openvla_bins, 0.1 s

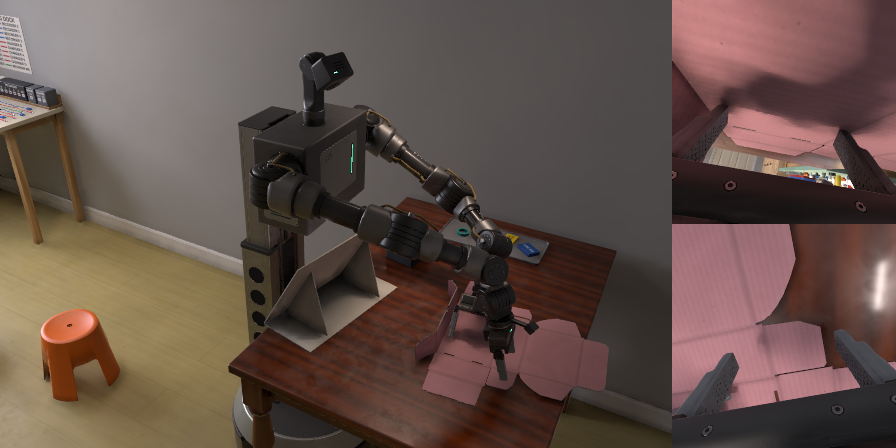R 454 366 1627, 25 88 41, -40 48 -78, 100. L 393 333 1772, -29 94 -18, 91 21 -35, 110. Base. Camera 1184, 1 -87 -50

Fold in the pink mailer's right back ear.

129 138 132 128 128 128 232 128 128 128 128 128 128 255 128 128 128
